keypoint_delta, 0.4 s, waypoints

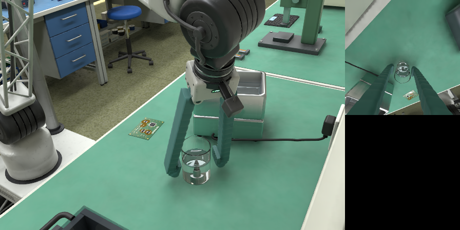R 27 517 588, -8 94 34, -97 0 -24, 90. Camera 566, -3 55 84, 100 6 0

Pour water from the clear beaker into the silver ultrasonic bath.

R499513502449502484554502509
